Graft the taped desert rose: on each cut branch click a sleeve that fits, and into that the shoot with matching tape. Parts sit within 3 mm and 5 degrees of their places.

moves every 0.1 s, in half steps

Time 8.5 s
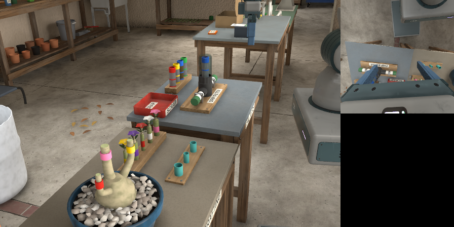C525 R563572551499600500483500401110e627475504

hold
B495500500
B482500500
B468500500
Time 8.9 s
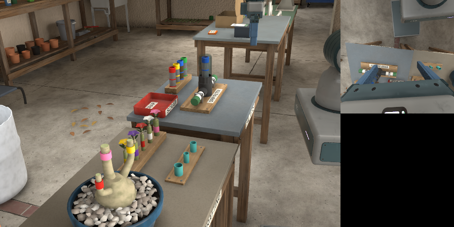C525 R565572551500600500483500401110e629475504

B462500500
B469500500
B484500500
hold
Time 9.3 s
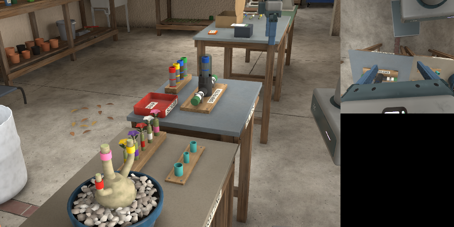C525 R578572548499600500483500401110e642475501

hold
hold
hold
hold
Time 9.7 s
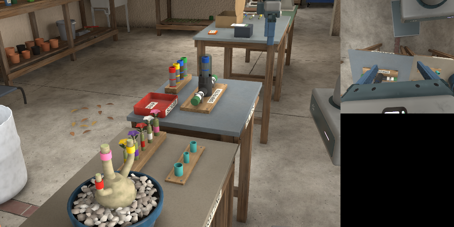C525 R577572548499600500483500401110e641475502

hold
R500496500
R500484500e500484500
R500468500e500466500
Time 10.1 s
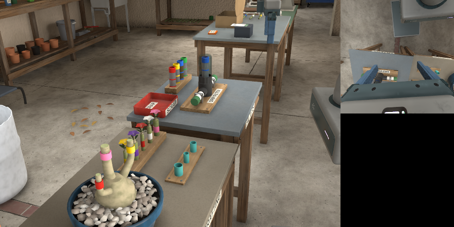C525 R577569548499600500483500401110e642474501

R500454500e502456500
R500448500e504456500
R500450500e502456500
R500460500e498456500
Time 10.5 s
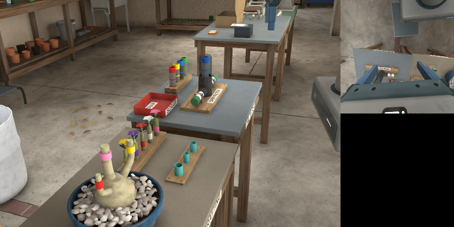C525 R577560548499600500483500401110e642465501

R500476500e492462499
hold
hold
hold
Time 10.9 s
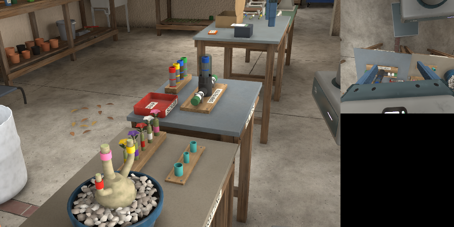C525 R577557548499600500483500401110e641460501

hold
hold
R485516491502500506460
R465534481503502512460
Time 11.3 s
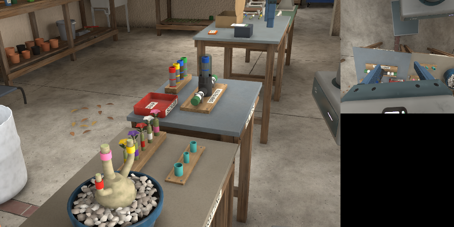C525 R575559547496600501483500401077e641460501

R442550474505504518460
R422558470506504523478
R412562469506504525500
R408560469506504527500
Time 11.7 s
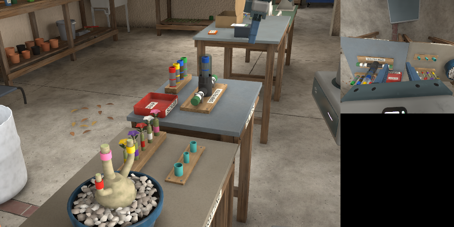C525 R561570542483598504480501402048e631460502

R406558469506504527500
R406558467506504527500
R408558467506504527500
R414556469506504527500
